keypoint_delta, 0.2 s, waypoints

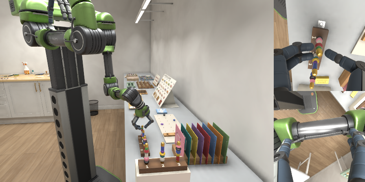R -338 -123 736, 0 100 0, 79 0 -61, 126, tips 0 -75 146, 12 74 147, -12 74 147. L 28 488 865, 0 100 0, 99 0 17, 22, tips 0 20 129, 12 -19 130, -12 -19 130. Base. Camera 1437, 0 27 96, 100 1 0

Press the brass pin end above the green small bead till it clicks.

R500500500 L501496499498501505501501495t500501500i500500500m500500500 B500501500
